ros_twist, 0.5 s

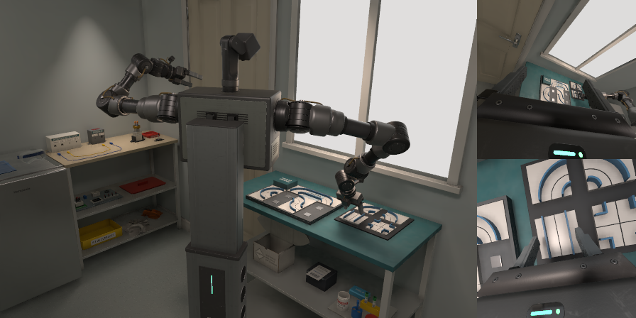R 415 -482 881, 47 -24 -85, -46 -89 0, 70. L 499 344 1432, 64 -68 -36, -55 -73 41, 110. Base. Camera -1348 -480 1690, 90 29 -32, 31 -95 0

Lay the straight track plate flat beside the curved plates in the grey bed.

right_twist: {linear: {x: 0.001, y: 0.001, z: -0.053}, angular: {x: 0.00, y: 0.00, z: 0.00}}
right_gripper: {position: 0.070}
left_twist: {linear: {x: 0.000, y: 0.000, z: 0.000}, angular: {x: 0.00, y: 0.00, z: 0.00}}
left_gripper: {position: 0.110}
cmd_vel: {linear: {x: 0.000, y: 0.000}, angular: {z: 0.000}}
